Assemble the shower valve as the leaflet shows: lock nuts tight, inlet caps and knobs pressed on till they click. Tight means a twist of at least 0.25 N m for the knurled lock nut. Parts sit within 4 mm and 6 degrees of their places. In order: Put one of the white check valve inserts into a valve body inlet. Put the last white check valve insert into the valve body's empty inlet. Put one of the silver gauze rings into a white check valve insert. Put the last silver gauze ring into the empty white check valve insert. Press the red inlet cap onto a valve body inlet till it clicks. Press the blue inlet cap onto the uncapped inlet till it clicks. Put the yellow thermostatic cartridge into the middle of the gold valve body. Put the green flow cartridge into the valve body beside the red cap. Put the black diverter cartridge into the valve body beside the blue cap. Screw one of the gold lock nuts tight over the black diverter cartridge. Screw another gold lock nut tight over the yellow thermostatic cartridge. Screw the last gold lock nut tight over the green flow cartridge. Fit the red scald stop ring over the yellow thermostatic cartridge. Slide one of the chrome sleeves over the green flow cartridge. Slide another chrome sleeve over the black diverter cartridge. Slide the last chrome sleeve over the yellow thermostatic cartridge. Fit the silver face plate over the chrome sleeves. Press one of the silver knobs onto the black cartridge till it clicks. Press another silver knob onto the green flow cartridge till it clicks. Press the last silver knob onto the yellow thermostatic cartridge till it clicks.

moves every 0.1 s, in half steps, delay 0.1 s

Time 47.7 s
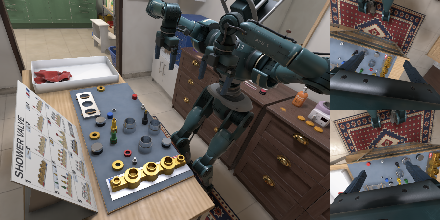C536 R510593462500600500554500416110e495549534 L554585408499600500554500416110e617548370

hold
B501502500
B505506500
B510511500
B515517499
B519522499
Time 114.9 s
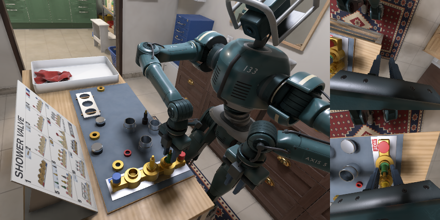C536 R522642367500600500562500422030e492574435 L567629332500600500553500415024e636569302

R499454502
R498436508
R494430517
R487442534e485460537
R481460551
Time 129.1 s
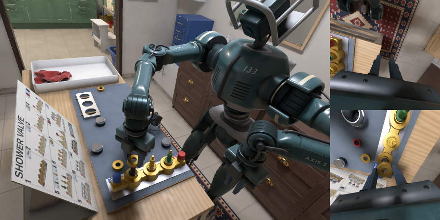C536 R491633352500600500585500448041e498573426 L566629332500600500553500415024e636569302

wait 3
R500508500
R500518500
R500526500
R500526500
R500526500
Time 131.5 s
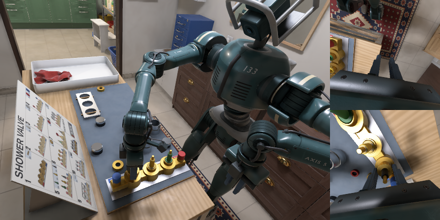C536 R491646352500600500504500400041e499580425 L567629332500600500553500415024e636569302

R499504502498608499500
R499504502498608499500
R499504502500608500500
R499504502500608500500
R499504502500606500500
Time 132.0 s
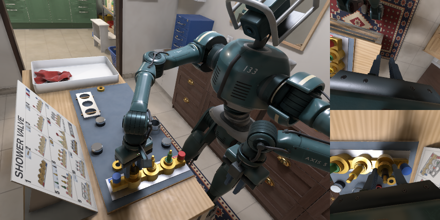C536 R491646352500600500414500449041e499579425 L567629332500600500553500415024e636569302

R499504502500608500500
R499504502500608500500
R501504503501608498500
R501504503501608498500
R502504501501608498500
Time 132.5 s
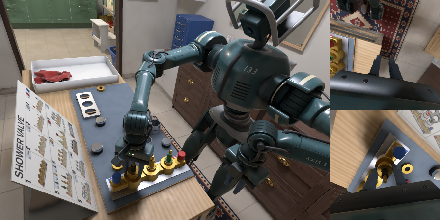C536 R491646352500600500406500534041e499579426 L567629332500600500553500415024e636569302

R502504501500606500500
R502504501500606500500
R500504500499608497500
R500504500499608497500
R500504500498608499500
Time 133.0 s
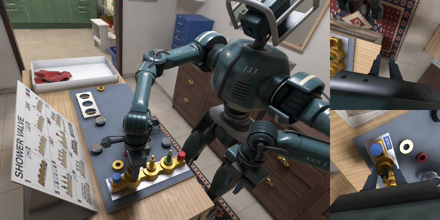C536 R491646352500600500475500597041e499579425 L567629332500600500553500415024e636569302

R500504500500608500500e502490501
R500504500498608499500
R500504500498608499500
R500504500500606500500
R500504500500608500500
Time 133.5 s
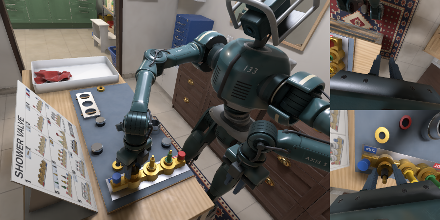C536 R491646352499600500573500568041e500577425 L567629332500600500553500415024e636569302

R500504500498600499500
R500504500498564499500
hold
R500504500500506500500
hold
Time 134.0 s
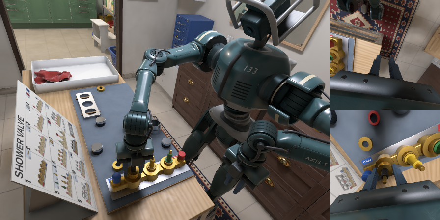C536 R491646352499600500596501527041e499577425 L567629332500600500553500415024e636569302

hold
R500500500
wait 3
R500502500500502500512
R500504500
R499504502501496498500
R499500502500482500500
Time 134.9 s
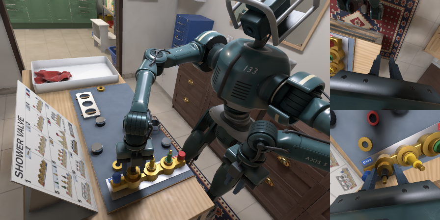C536 R491647352499600500597501526053e499577425 L567629332500600500553500415024e636569302

R500498500500448500500
R500498500500412500500
R500500500500394500500
R500498500499390502500
R500498500501390503500
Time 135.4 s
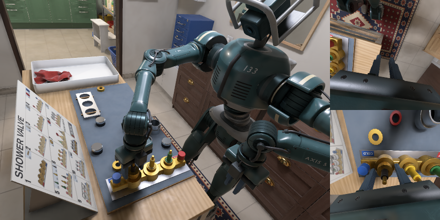C536 R491647352500600500568500574053e499577425 L567629332500600500553500415024e636569302

R500500500502390501500
R500500500500392500500
R500500500500390500500
R500500500500390500500
R503502499500390500500
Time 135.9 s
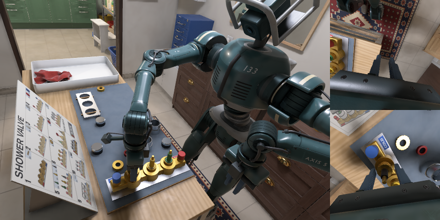C536 R490646352500600500474500597053e499578425 L566629332500600500553500415024e636569302

R500500500500390500500
R500500500500390500500
R500500500500392500500
R500500500499392502500
R500500500499392502500
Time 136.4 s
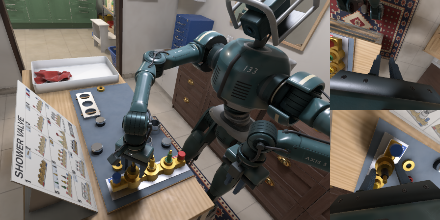C536 R491646352500600500404500529053e499579425 L567629332500600500553500415024e636569302

R500500500500390500500
R500500500500390500500
R500500500500390500500
R500500500500390500500
R500500500502390501500
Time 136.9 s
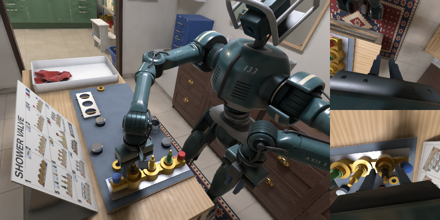C536 R491646352500600500424500435053e499580426 L567629332500600500553500415024e636569302

R500500500500392500500
R500500500500390500500
R500500500500390500500
R500500500500390500500
R500500500500390500500
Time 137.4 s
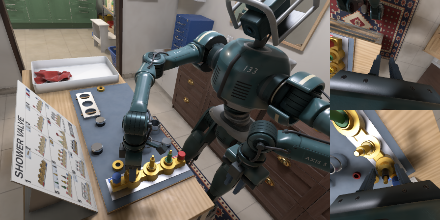C536 R491646352500600500514500401053e499580425 L566629332500600500553500415024e636569302

R500500500499396502480
R500500500499424502500
R500500500500458500500
hold
R500502500500508500500
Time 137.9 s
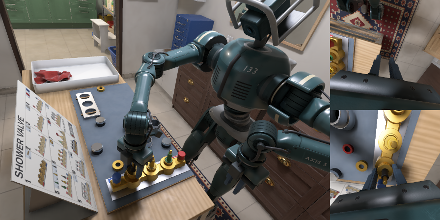C536 R491646352500600500579500439041e499580426 L567629332500600500553500415024e636569302

R500502500500550500500
R500502500500588500500
R499502502501608498490
R499502502501612498500
R499502502500612500500
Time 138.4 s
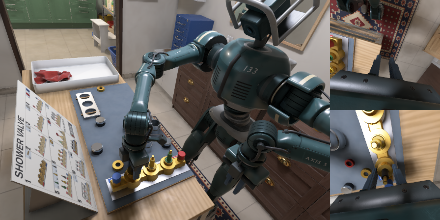C536 R491646352500600500538500407041e499580426 L567629332500600500553500415024e636569302

R499502502500612500500
R499502502500612500500e499494502
R499502502500614500500
R499502502500612500500
R499502502500612500500
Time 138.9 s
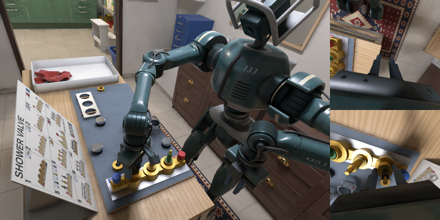C536 R491646352500600500440500420040e499579425 L567629332500600500553500415024e636569302

R498502504500612500500
R498502504500612500500
R500502504501612498500
R500502504501612498500
R501502503501612498500
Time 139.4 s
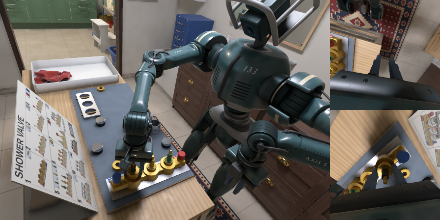C536 R491647352500600499401500510040e499579425 L567629332500600500553500415024e636569302

R501500503501612498500
R501500503501612498500
R501500503501612498500
R501500503501612498500
R501500503499612497500
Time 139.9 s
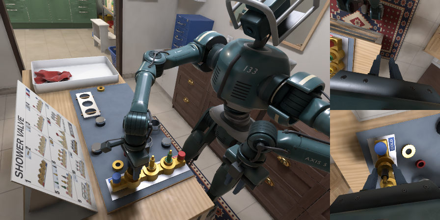C536 R490647352499600500467500595040e499579425 L566629332500600500553500415024e636569302

R501500503498612499500
R501500503498612499500
R502500501498612499500
R502500501498612499500
R502500501500612500500
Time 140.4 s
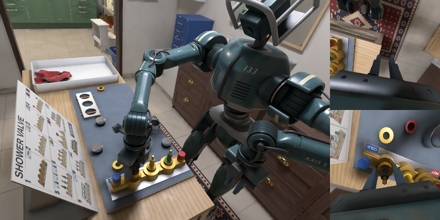C536 R490647352499600500556500583040e499578425 L566629332500600500553500415024e636569302

R502500501500604500500
R500500500500566500500
hold
R500500500500504500500
hold
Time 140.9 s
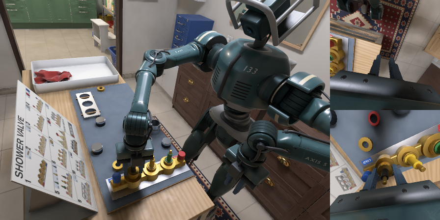C536 R491647352499600501596501527040e499578425 L567629332500600500553500415024e636569302

hold
R500500500500502500512
hold
R500500500500496500500
R500500500500482500500
R500500500500448500500
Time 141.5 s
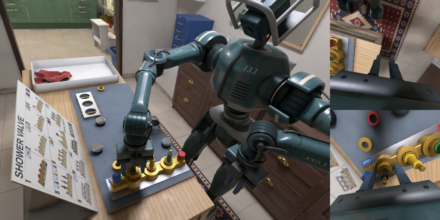C536 R491647352499600501596501527052e499578425 L567629332500600500553500415024e636569302

R499500502500412500500
R499500502500394500500
R500500500500392500500
R501500498500390500500
R501500498500390500500
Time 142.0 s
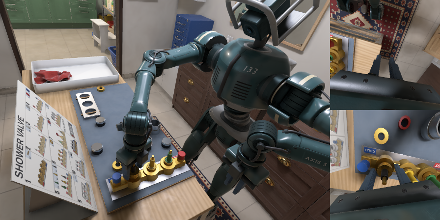C536 R490647352499600500552500586052e499578425 L566629332500600500553500415024e636569302

R502502501500390500500
R500502500500390500500
R500500500500390500500
R500498500499390502500
R500500500499392502500
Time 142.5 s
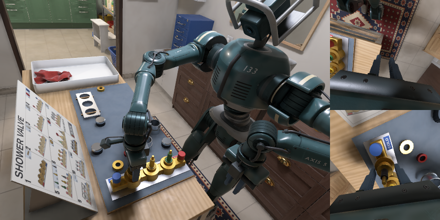C536 R491647352500600500455500589052e499579425 L566629332500600500553500415024e636569302

R500500500500390500500
R500500500502390501500
R500500500500390500500
R500500500500392500500
R500500500500392500500
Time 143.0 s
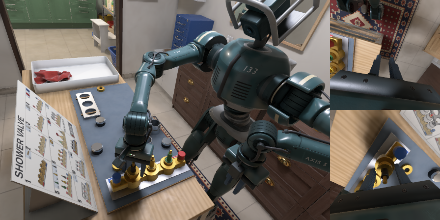C536 R491647352500600500400500509052e499580426 L567629332500600500553500415024e636569302

R500500500500390500500e501494498
R500500500500390500500
R500500500499390502500
R500500500499390502500
R500500500500392500500
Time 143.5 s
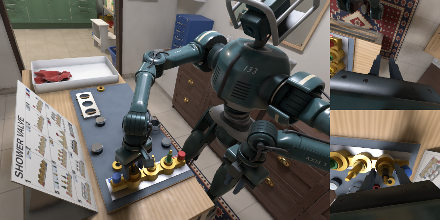C536 R491647352500600500439500421052e499579426 L567629332500600500553500415024e636569302

R500500500500390500500
R500500500500390500500
R500500500502390501500
R500500500502390501500
R500500500500396500480
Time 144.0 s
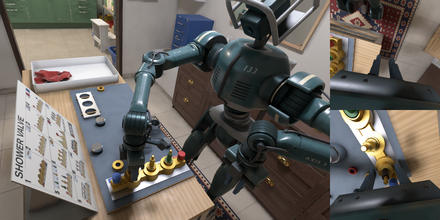C536 R491647352500600500544500410052e499580425 L566629332500600500553500415024e636569302

R500500500500426500500
R500500500500458500500
hold
R500500500500508500500
R500500500500550500500
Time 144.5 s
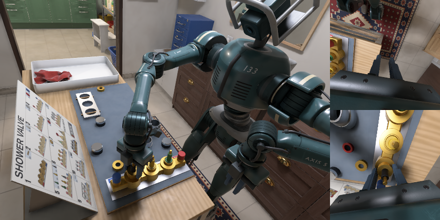C536 R491647352500600500580500440041e499580425 L567629332500600500553500415024e636569302

R500500500500588500500
R499500502500608500500
R499500502500612500500
R499500502500612500500
R499500502500612500500
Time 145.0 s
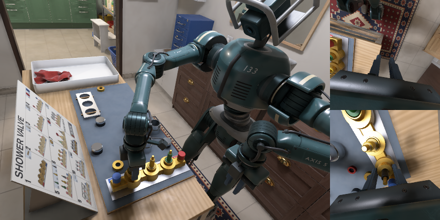C536 R491647352500600500518500402041e499580425 L567629332500600500553500415024e636569302

R499500502500612500500
R499500502500612500500
R499500502498612499500
R499500502498612499500
R499500502500612500500
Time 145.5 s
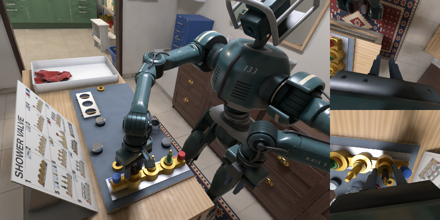C536 R491647352500600500419500442041e499580425 L566629332500600500553500415024e636569302

R498500504500614500500
R500500504500614500500
R500500504501612498500
R501500503501612498500
R501500503501612498500
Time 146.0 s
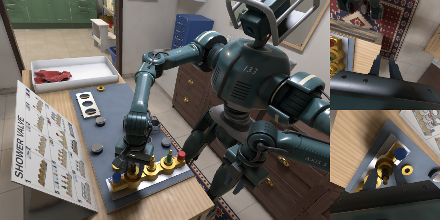C536 R491647352499600499408500540041e499579426 L567629332500600500553500415024e636569302

R501500503501612498500e502492496
R501500503501612498500
R501500503499612497500
R501500503499612497500
R501500503499612497500
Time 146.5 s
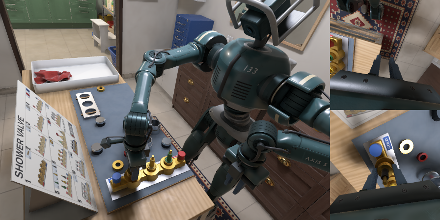C536 R490647352499600500477500597041e499578425 L566629332500600500553500415024e636569302

R501500503500612500500
R502500501500612500500
R502500501500612500500
R502500501500612500500
R502500501498604499500
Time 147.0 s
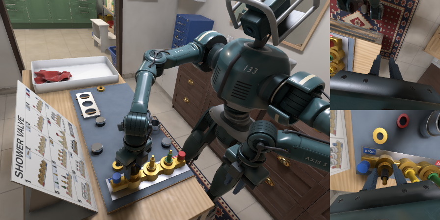C536 R490647352499600500571500570041e499578425 L566629332500600500553500415024e636569302

R500500500498568499500
hold
hold
hold
R500500500500500500512
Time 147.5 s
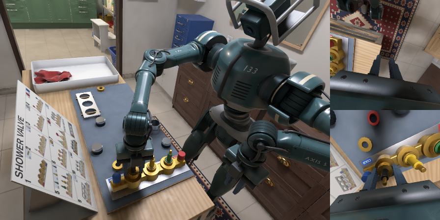C536 R491647352500600500596500527041e499577425 L567629332500600500553500415024e636569302

hold
R500500500500496500500
R500500500500484500500
R500500500500448500500
R500500500500414500500
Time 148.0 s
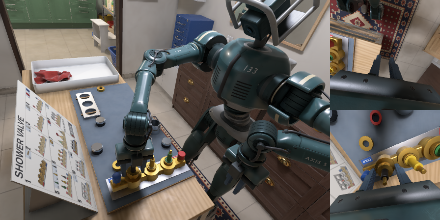C536 R491647352499600500593500536053e499577425 L567629332500600500553500415024e636569302

R500500500502396501500
R500500500502392501500
R500500500500392500500
R500500500500392500500
R500500500500390500500
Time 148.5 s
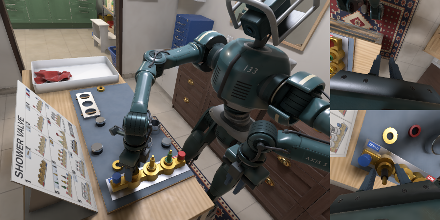C536 R490647352500600500525500597053e499578425 L567629332500600500553500415024e636569302

R500500500500392500500
R500502500500392500500
R500502500499390502500
R500500500499392502500
R500498500500392500500
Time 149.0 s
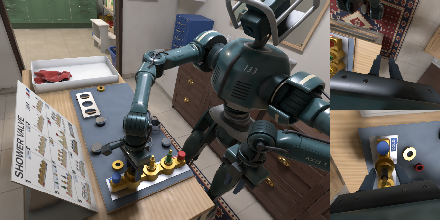C536 R491647352499600500431500573053e499579425 L566629332500600500553500415024e636569302

R500500500500392500500
R501500498500392500500
R500500500500392500500
R500500500500392500500
R500500500500392500500
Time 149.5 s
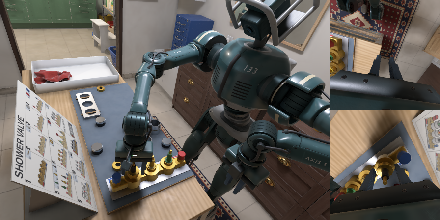C536 R491647352500600500402500483053e499580425 L567629332500600500553500415024e636569302

R500500500500396500477
R500500500500424500500
R500500500500456500500
R502500501500484500500
R502500501500508500500
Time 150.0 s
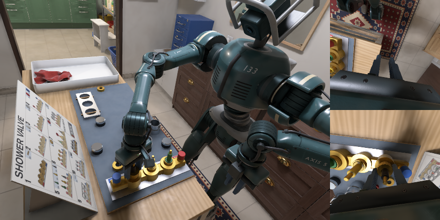C536 R490647352500600500434500424041e499580425 L566629332500600500553500415024e636569302

R502500501500546500500
R502500501500580500500
R502500501500598500500
R500500500500602500500
R500500500500602500500
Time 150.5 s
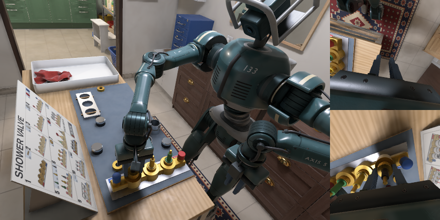C536 R491647352500600500404500473041e499580426 L566629332500600500553500415024e636569302

R500500500500602500500
R500500500500602500500
R500500500500602500500e501494498
R500500500500602500500
R500500500500602500500
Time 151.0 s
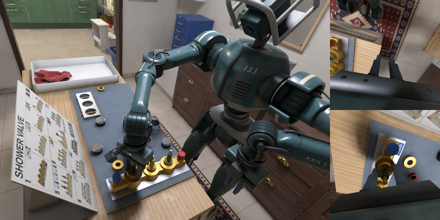C536 R491647352499600500421499562041e499579425 L567629332500600500553500415024e636569302

R499500502498600499500
R499500502498600499500
R499500502498602499500
R499500502500602500500
R499500502500602500500
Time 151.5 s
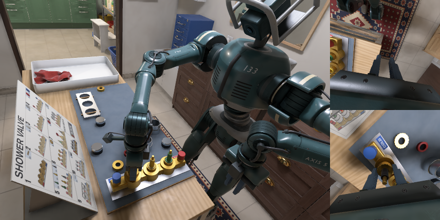C536 R491647352499600500502500600041e499579425 L567629332500600500553500415024e636569302

R499500502498600499500
R499500502498590499500
R499500502500576500500
R499500502500558500500
R499500502500544500500
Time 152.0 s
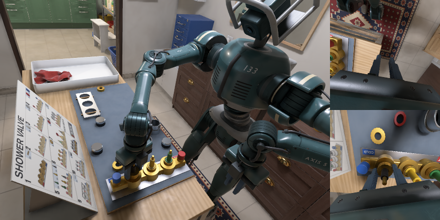C536 R491647352499600500573500569041e499578425 L566629332500600500553500415024e636569302

R499500502501526498500
hold
R502500501500502500500
hold
hold
R500500500500516500500
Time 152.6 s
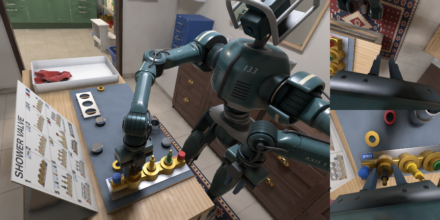C536 R490647352500600500583500556040e499578425 L566629332500600500553500415024e636569302

R500500500500528500500
R500500500500522500500
R499500502500512500500
hold
hold
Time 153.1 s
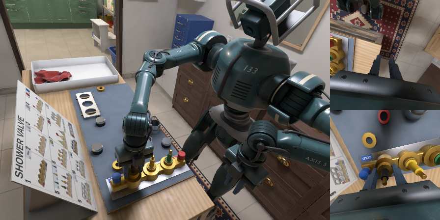C536 R491647352500600500589500546041e499578425 L566629332500600500553500415024e636569302

hold
R499498502500504500513
L497496501500500500532
R500498500 L491480504500496500500
R500496500 L478466509500490500500
R497478510500496500500 L450470519500482500500
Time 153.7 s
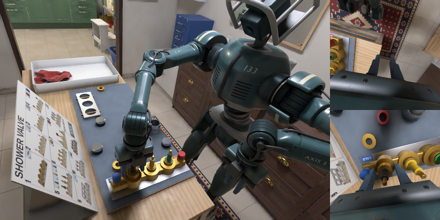C536 R490647352500600500589500545054e499578425 L566627332500600500554500416032e635568302

R490462524500488500500 L421482527500474500500
R475464553500462500500e462468552 L406494535500470500500
R463476580500436500500e449470582 L402504537500468500500
R457490597500422500500 L402508537500468500500
R456498603500416500500 L400510537500468500500
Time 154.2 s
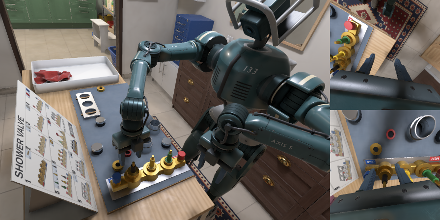C536 R486640363499600500575501566054e491572436 L546623340500600500572500431056e611563302

R456506603503416499500 L401510535500470500500e401490530
R454506602503416499500 L401510535499470502500
R456506603501416498500 L401508535499468502500
R456504603500416500500 L401508535499468502500
R454504602500416500500 L401508535499468502500
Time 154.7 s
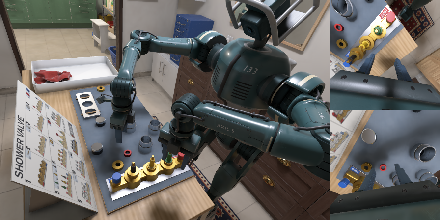C536 R474640390500600500507500600054e482571463 L520625350500600500589500454056e583561311

R454504602500416500500 L401508535499468502500
R456504603500414500500 L399510534499468502500e419506571
R456506603502414501500 L399510534499470502500
R454504602502416501500e515498580 L402514533499470502500
R454504602500416500500e519500577 L409522532499470502500
